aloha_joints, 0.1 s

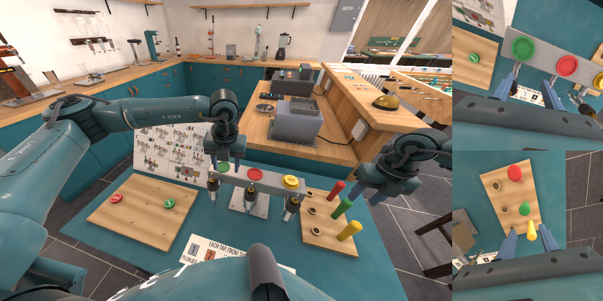R joints 111 63 -123 103 -84 74 -138, 441 -340 186, 0 0 -100, -10 -100 0, 46. L joints 91 30 -87 106 -93 92 -103, 438 80 244, 9 0 -100, 3 -100 1, 56. Torso joints 454. Base. Head 11 40. Camera 113 16 591, 75 15 -64, 19 -98 0
[1.584, 0.525, -1.515, 1.851, -1.627, 1.601, -1.791, 0.51, 1.931, 1.103, -2.142, 1.806, -1.463, 1.296, -2.401, 0.41, 0.454, 0.000, 0.000, 0.000, 0.193, 0.700]

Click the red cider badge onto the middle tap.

[1.564, 0.687, -1.516, 1.932, -1.624, 1.601, -1.841, 0.51, 1.931, 1.103, -2.142, 1.806, -1.464, 1.296, -2.401, 0.41, 0.454, 0.000, 0.000, 0.000, 0.192, 0.699]
